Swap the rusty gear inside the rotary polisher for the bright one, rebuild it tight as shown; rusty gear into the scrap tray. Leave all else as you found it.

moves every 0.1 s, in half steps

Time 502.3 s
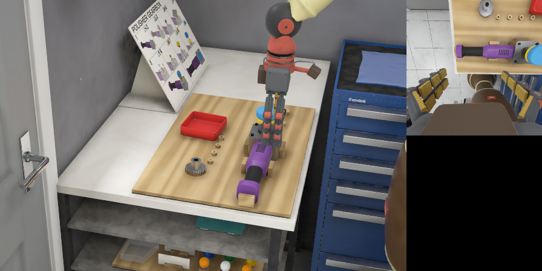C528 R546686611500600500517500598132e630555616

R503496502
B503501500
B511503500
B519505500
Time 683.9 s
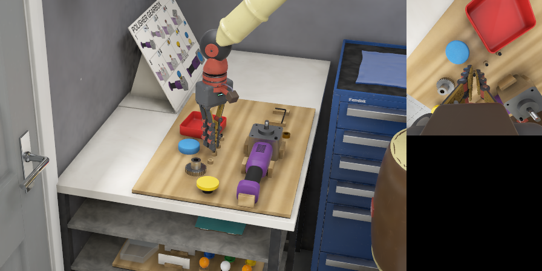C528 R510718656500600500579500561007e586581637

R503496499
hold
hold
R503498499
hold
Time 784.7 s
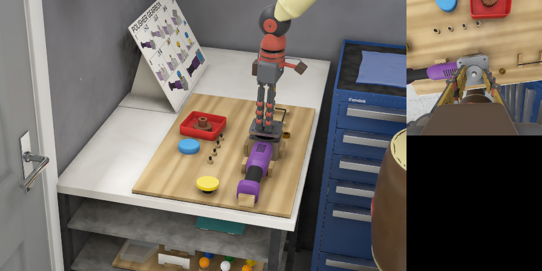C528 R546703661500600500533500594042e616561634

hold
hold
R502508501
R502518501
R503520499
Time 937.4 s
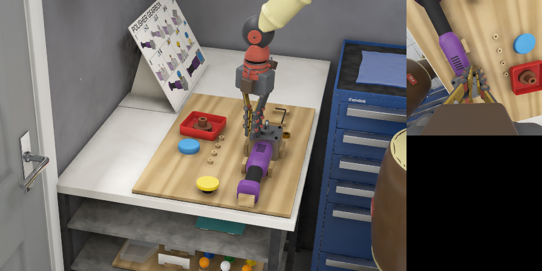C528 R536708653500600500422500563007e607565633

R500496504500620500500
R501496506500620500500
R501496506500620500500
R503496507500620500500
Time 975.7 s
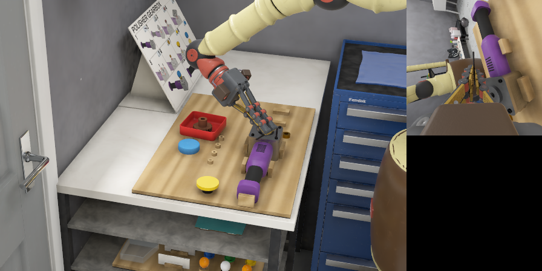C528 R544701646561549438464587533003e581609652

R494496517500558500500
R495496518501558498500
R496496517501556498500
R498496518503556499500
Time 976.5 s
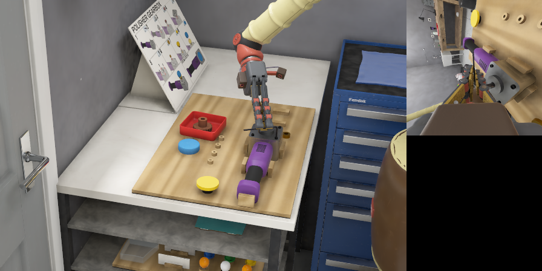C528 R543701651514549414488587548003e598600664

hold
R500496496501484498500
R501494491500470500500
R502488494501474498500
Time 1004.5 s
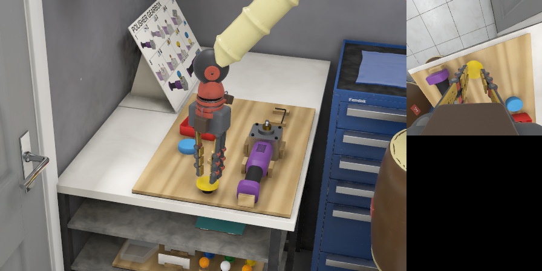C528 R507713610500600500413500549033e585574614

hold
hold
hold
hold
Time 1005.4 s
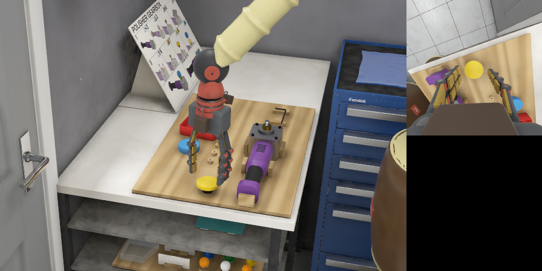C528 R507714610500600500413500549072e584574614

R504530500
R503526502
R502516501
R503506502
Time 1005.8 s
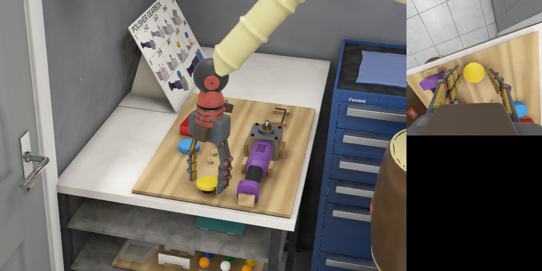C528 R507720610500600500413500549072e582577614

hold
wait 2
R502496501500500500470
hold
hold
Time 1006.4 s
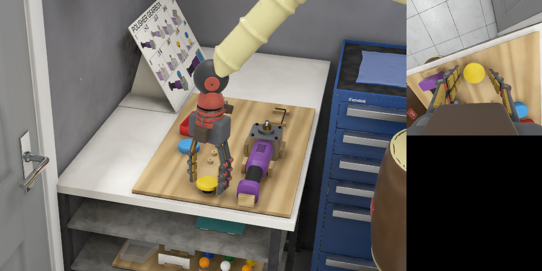C528 R507720610500600500413500549072e582577614

hold
hold
hold
hold
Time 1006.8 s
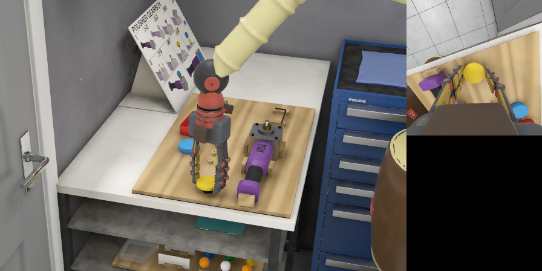C528 R507720610500600500413500549054e582577614

hold
hold
hold
R503496502
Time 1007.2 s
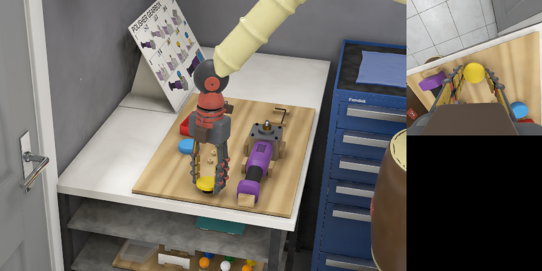C528 R507720610500600501413500549053e582577614

R505488503499498502500
R507476507499494502500
R514454519500486500500
R525436532500476500500
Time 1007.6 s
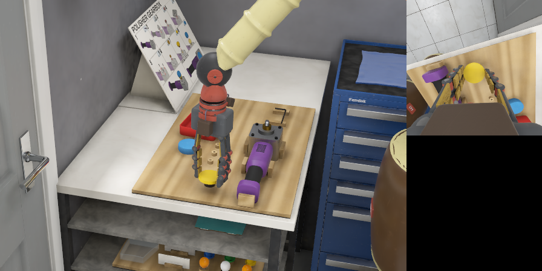C528 R508714612500600500410499543053e585574615

R539424551500462500500
R552420567500450500500
R563424580501438498500
R571432590501430498500
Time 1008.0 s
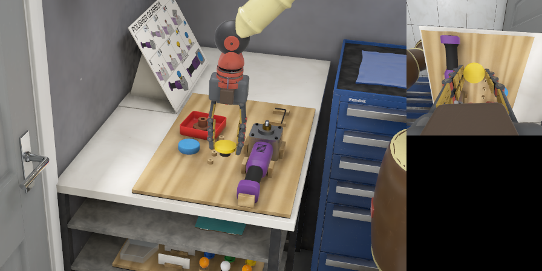C528 R519699625499600500400499507053e598564620

R577444599501424498500
R579454603501420498500
R582466602502418497500
R579476600502422497500
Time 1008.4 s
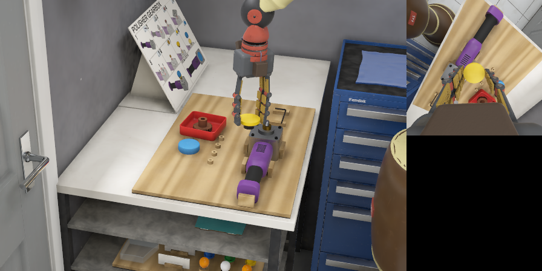C528 R535691645499600499412499453053e613556627

R571488590501430498500
R560500576503440499500
R544510554503456499500
R528514534503472499500
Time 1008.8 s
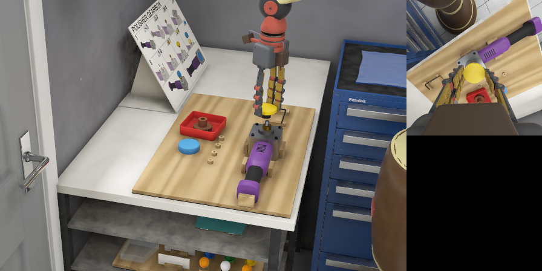C528 R545692659499600499435499424053e620554632

R515514517501486498500
R507510507501494498500
hold
hold
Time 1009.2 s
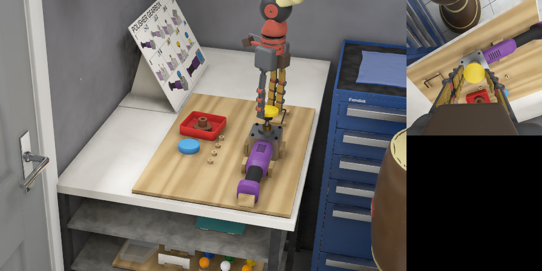C528 R546694661500600500438500421053e619555633

hold
hold
hold
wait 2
R501498498
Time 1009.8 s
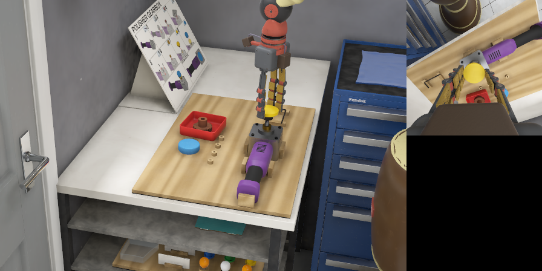C528 R546694661500600500438500421053e619555633

hold
hold
hold
R503502499
R501508498
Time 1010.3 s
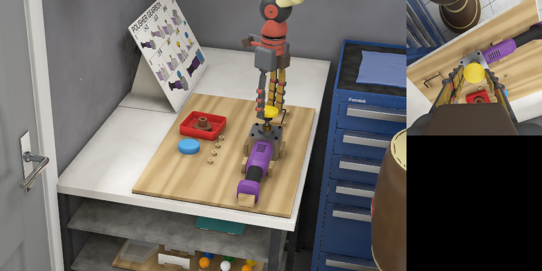C528 R546694661500600500438500421053e618555633

R501510498
R503508499
hold
hold
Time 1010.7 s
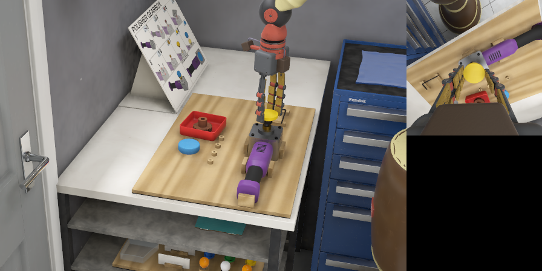C528 R546697660500600500438500421053e617555634

R502496501
hold
hold
R500502500
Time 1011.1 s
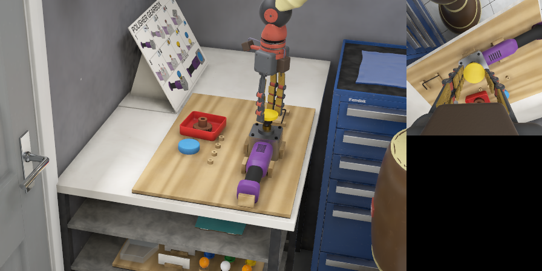C528 R546697660500600500438500421053e617555634

R503506499500508500500
R503506499500548500500
R503500499500594500500
R503498499500620500500
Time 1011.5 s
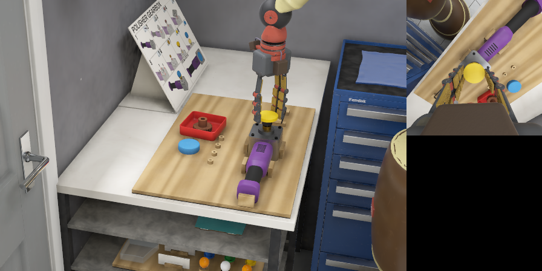C528 R546698660500600500411500454053e616556634

R503498499500624500500
R503498499500624500500
R503498499500624500500
R503498499500624500500
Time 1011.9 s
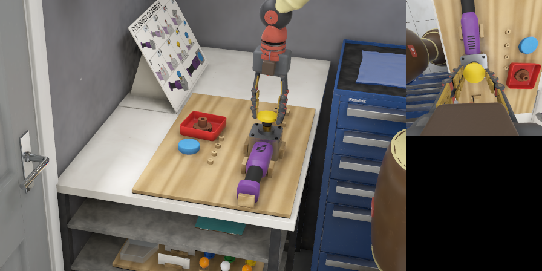C528 R546698660500600500408500539053e617556634

R503498499500624500500
R503498499500624500500
R503498499500626500500
R503498499500626500500
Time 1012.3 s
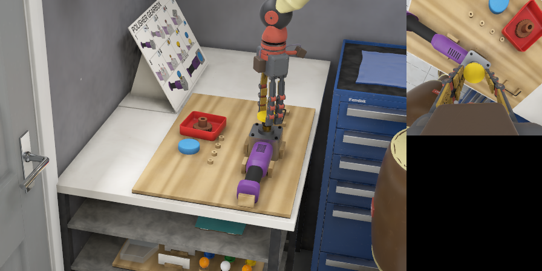C528 R547698660500600500471500596053e617556634

R501498498500624500500
R501498498500624500500
R501498498500624500500
R501498498500624500500
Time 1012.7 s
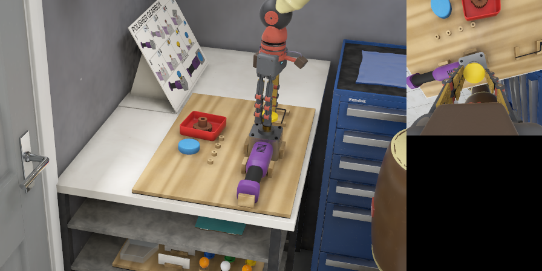C528 R547698660500600500555500584053e617556634

R501498498500624500500
R501498498500626500500
R501498498500626500500
R500498500500624500500
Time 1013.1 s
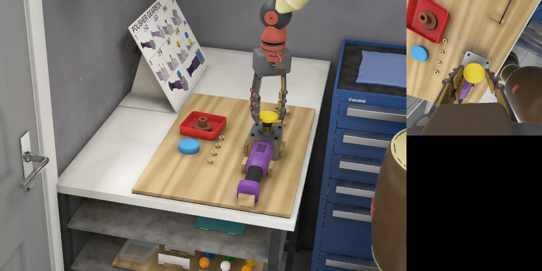C528 R546698660500600500599500511053e617556634

R500498500500624500500
R500498500500624500500
R500498500500626500500
R500498500500626500500
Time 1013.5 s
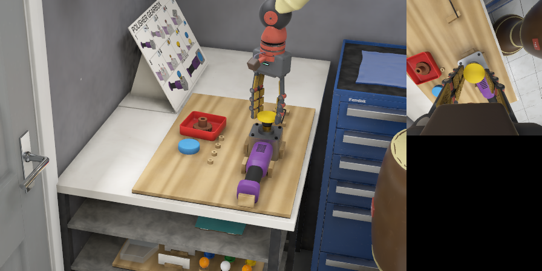C528 R546698660500600500572500431053e617557634

R502498501500624500500
R502498501500624500500
R502498501500616500500
R502498501500576500500
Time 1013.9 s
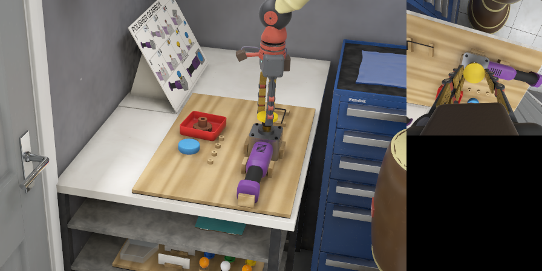C528 R546698660500600500498500400053e617557634

R502498501500532500500
hold
hold
R502498501500500500513
hold
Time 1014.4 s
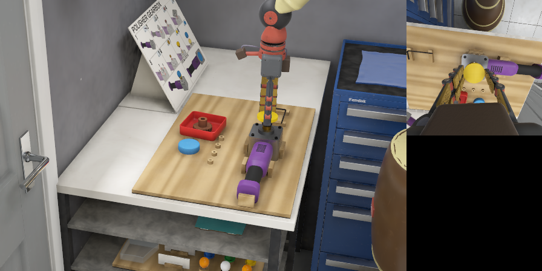C528 R546698660500600500492500400053e617557634

hold
hold
R503498499
hold
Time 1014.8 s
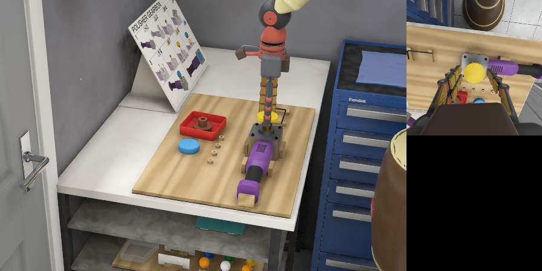C528 R546698660500600500492500400067e617557634

R503496499500492500500
R503496499500452500500
R503498499500410500500
R503498499500386500500
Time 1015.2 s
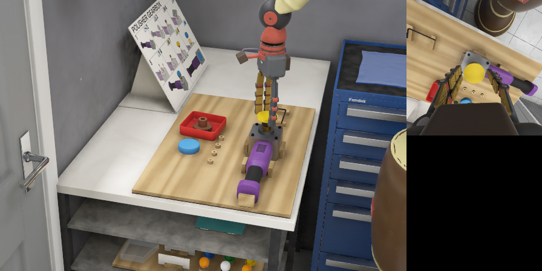C528 R546698660500600500533500406066e617557634

R503498499500380500500
R503496499499380502500
R503496499499380502500
R503496499500382500500
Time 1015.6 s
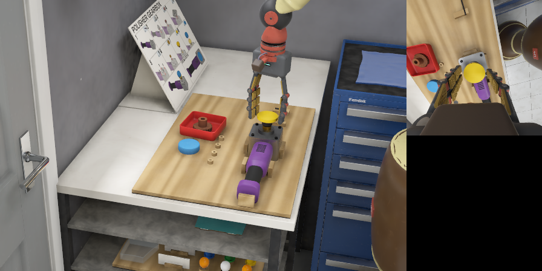C528 R546698660500600500592500462066e617557634

R503498499500380500500
R503498499500380500500
R503498502500380500500
R503496502500382500500
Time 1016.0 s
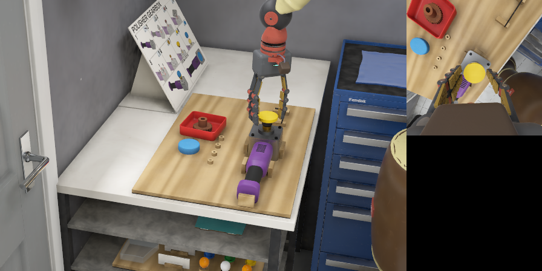C528 R546698660500600500590500544066e617557633

R503496502500382500500
R502496501500380500500
R502498501500380500500
R502498501500380500500
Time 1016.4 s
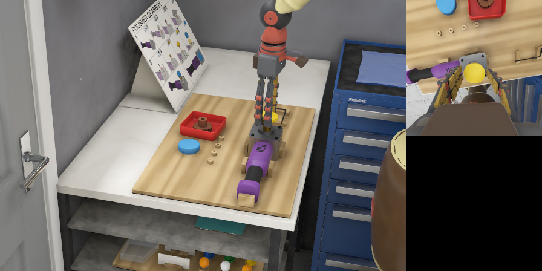C528 R547698660500600500528500596066e617557634

R502498501500380500500
R502496501502380501500
R503496499499382502500
R503496499500382500500
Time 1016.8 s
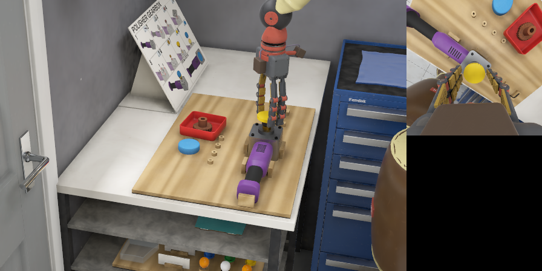C528 R547698660500600500447500585066e617557633

R502498501500380500500
R500498500500380500500
R502498501500388500500
R502496501500428500500
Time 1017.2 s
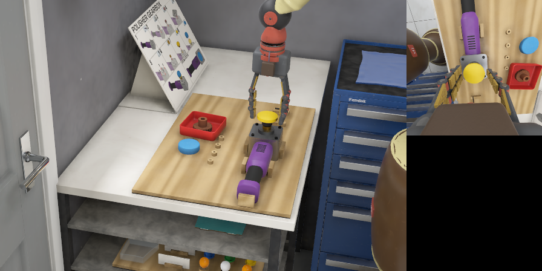C528 R546698660500600500402500521066e617557634

R503496499499470502500
hold
hold
hold
R502498501500500500476
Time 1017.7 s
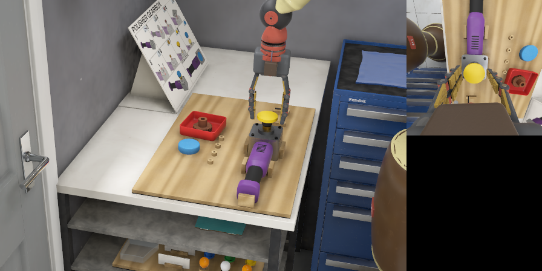C528 R546698660500600500401500515067e617557634

hold
hold
hold
hold
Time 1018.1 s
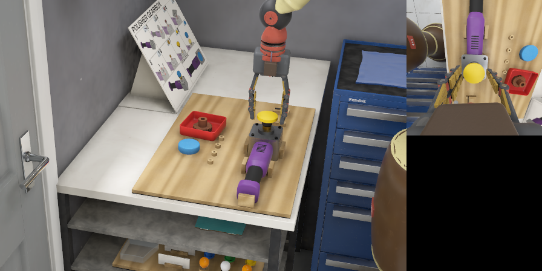C528 R546698660500600500401500515064e617557634

hold
hold
hold
hold
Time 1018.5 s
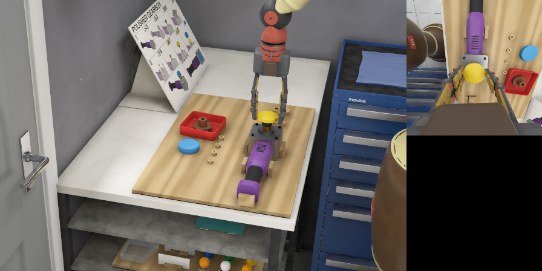C528 R546698660500600500401500515054e617557634

hold
R503498499500526500500
R503498499500570500500
R503498499500606500500
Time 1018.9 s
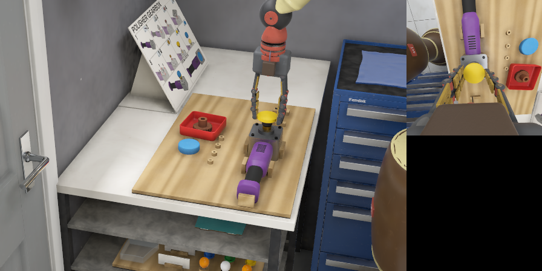C528 R546698660500600500407500536053e617557634

R503498499500618500500
R503498499500620500500
R503498499500620500500
R503498499500620500500
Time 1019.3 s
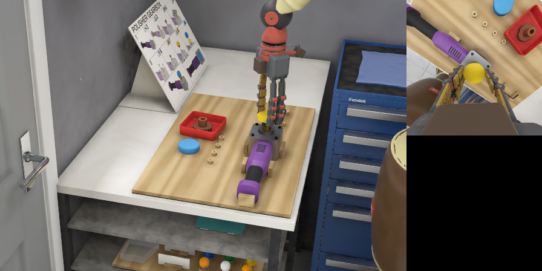C528 R546698660500600500464500593053e618557633

R503498499500620500500
R503498499500620500500
R501498498500620500500
R501498498500620500500
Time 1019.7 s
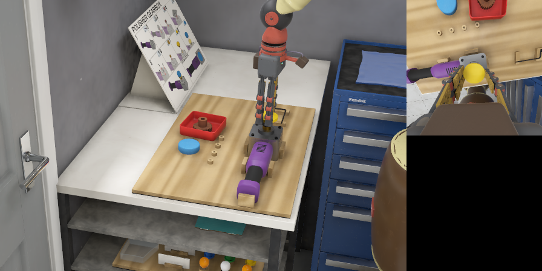C528 R547698660500600500545500589053e618557633

R501498498500620500500
R501498498500620500500
R501498498500620500500
R501498498500620500500
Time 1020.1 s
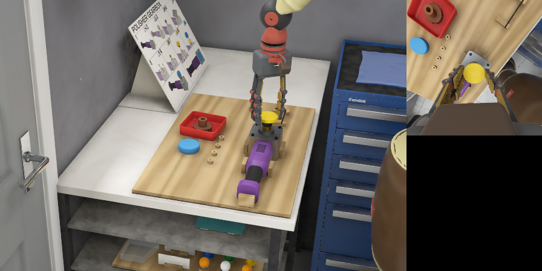C528 R546698660500600500597500525053e617557633

R501498498500620500500
R500498500499618502500
R500498500499618502500
R500498500500620500500
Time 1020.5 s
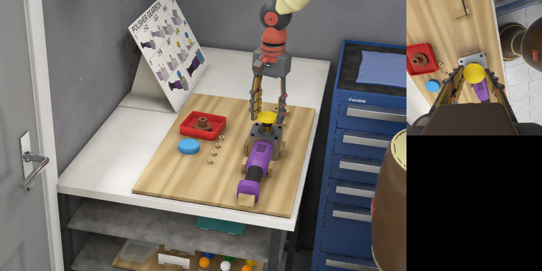C528 R546699660500600500584500445053e617558633

R500498500500620500500
R500498500499620502500
R500496500499620502500
R502496501500596500500
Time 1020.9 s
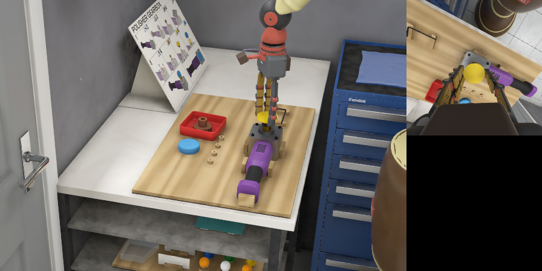C528 R546699660500600500515500401053e617558633

R502496501500550500500
hold
hold
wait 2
Re491494504
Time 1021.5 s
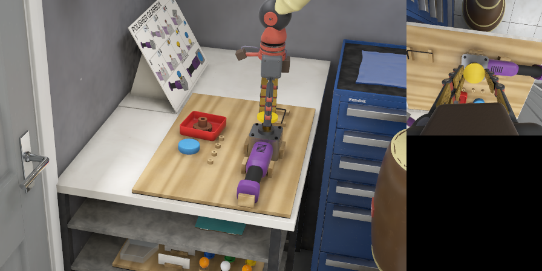C528 R546699660500600500493500400053e617558633

hold
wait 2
R502496501500500500513
hold
hold
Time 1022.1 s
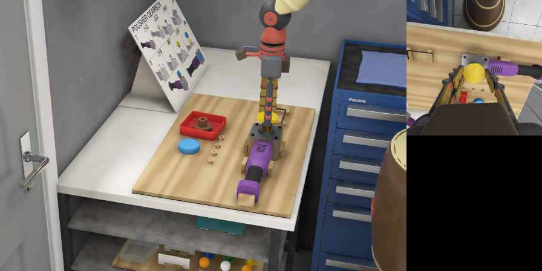C528 R546699660500600500493500400053e617557634

hold
hold
hold
hold
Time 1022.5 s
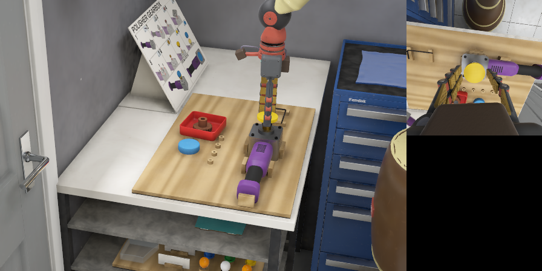C528 R546698660500600500493500400066e617557634

hold
R503496499500476500500
R503496499500432500500
R501496498499396502500
